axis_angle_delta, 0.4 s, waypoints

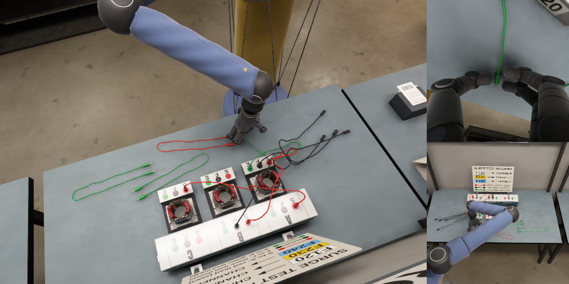R 637 -273 17, -5 -8 -100, 57 -82 4, 17, tips 0 -20 158, 15 19 160, -15 19 160. Base. Camera 1163 -426 992, -46 2 -89, 14 99 -5

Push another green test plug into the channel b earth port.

position: 0.1 0.0 -1.4; rotation: 0.08 0.37 -0.93 0.6; gripper: 1.4; thumb: 0.0 0.0 0.0; index: 0.0 -0.2 0.0; middle: 0.0 -0.2 0.0
base: 0.0 0.0 -0.1
